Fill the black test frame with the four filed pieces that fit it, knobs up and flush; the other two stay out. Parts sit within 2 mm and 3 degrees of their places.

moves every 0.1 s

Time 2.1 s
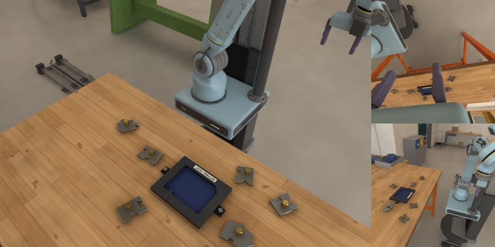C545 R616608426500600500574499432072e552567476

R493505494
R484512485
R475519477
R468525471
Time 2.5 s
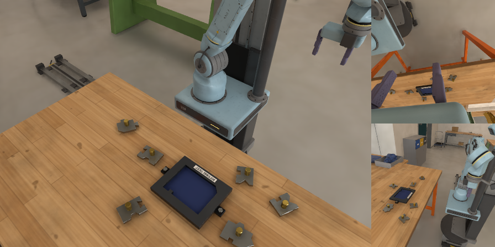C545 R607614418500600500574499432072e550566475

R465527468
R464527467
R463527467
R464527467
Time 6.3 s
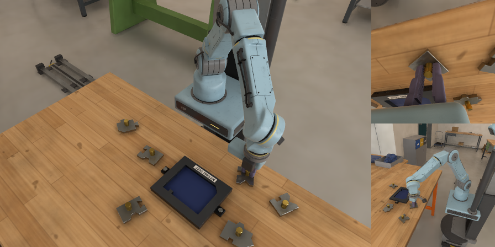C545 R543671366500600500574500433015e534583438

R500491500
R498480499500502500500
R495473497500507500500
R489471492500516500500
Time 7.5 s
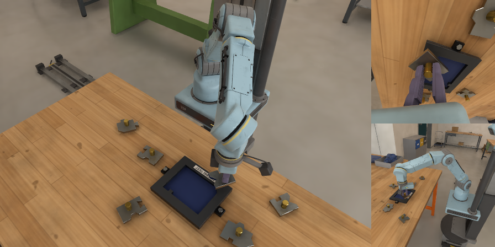C545 R521657353501600500481500402015e532588432

R474500486500536501500
R474501486500536501500
R475502486499535500500
R475506486499535500500
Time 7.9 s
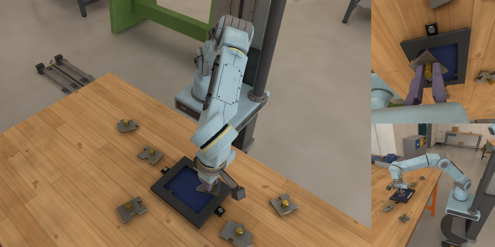C545 R509658347500600500428500430015e530594426

R476512487500534500500
R480515489500530500500
R483514492500524500500
R489510495500515500500
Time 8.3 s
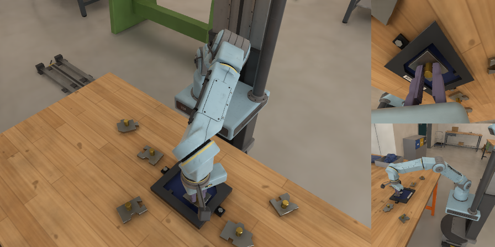C545 R500664343501600500406500465015e527602420

R496505498499506500500
R499501500499502500500
R500500500
hold
hold
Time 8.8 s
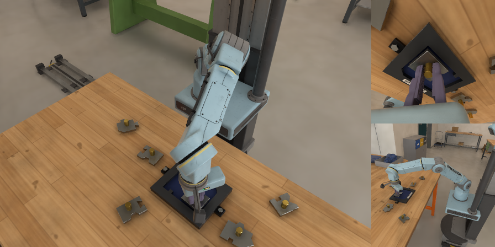C545 R500665343500600499405500469015e527602419

R500501501
R500504501
R500504501
R500503501
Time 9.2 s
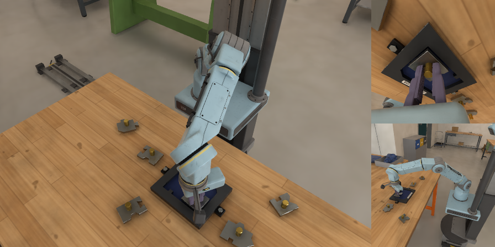C545 R500666343500600499405500468015e527602419

R500502501
R500503500
R500504498
R500504497
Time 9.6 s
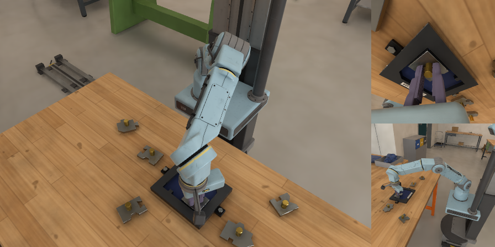C545 R500668343500600499405500468015e527603418

R500504498
R500504499500500501500
R500503499
hold
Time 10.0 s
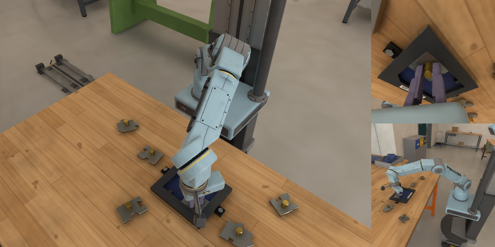C545 R500670342500600499405500468015e527604418

hold
R500501499500500500511
hold
R500500499
R500499500500501500500
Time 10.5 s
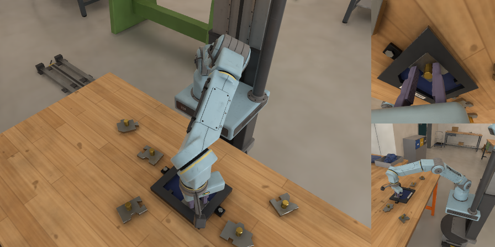C545 R500670342500600499405500468026e527604418

hold
hold
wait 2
R499497500
R498492500
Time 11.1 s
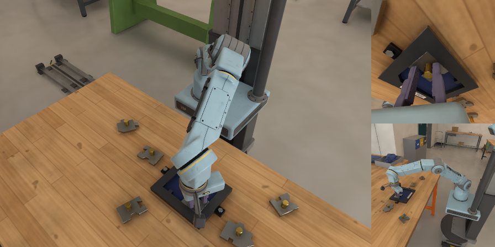C545 R499669342500600499405500468026e527604418

R498484500
R500479499500500500508
R505478496498500499500
R511482491496500498500
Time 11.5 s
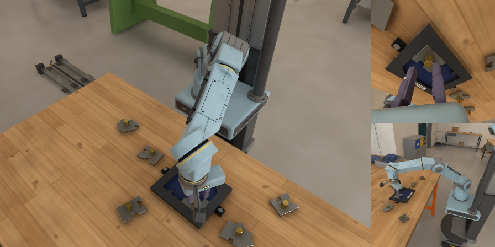C545 R500661341500600498405500468034e526602419

R521490484493500497500
R529498477490500496500
R535505473488500496500
R535508472487501496500
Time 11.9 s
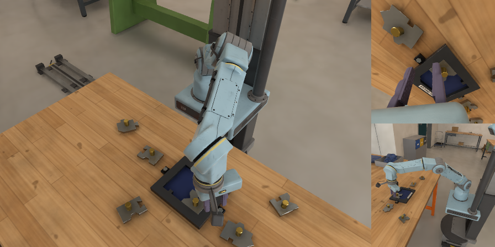C545 R511659332505599485405500469034e530603418

R535510473487501495500
R530509477489500495500
R520507484492500497500
R511504491
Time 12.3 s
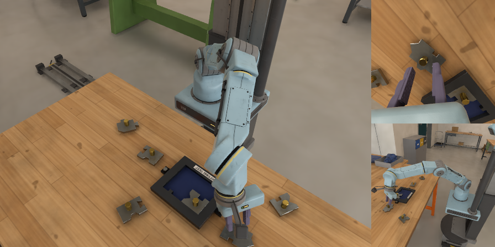C545 R523663322510595469405500469034e534606417

R504501497498500500500
hold
R500500500
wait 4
R499500500
hold
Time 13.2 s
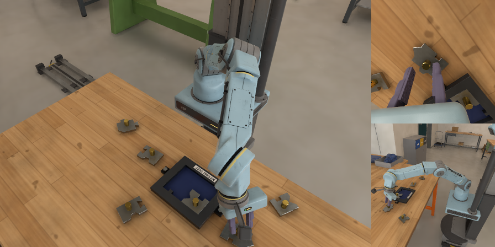C545 R524664321510594468405499469034e534606417

hold
hold
R501504500
R502509501
R503512501
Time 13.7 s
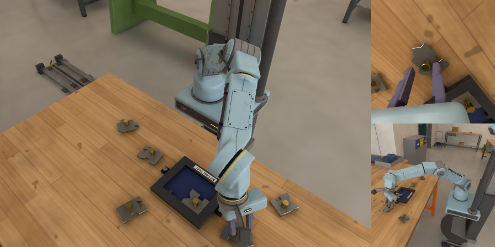C545 R524666321510594468405499469034e535606417

R503513501
R503511501
R503509501500500499466
R502505501
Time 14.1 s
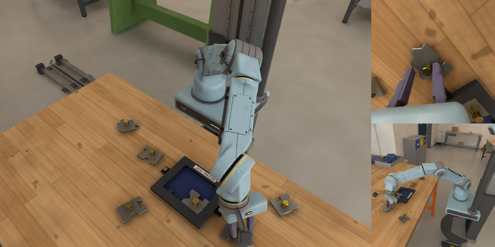C545 R525670321511594468405500469031e536607416

R501503501500500500500
hold
hold
hold
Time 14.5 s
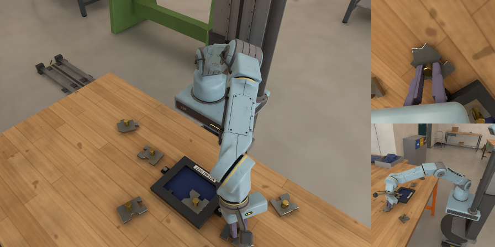C545 R526671322510594468405500469015e536607417

hold
R500496500
R499491500
R497480502
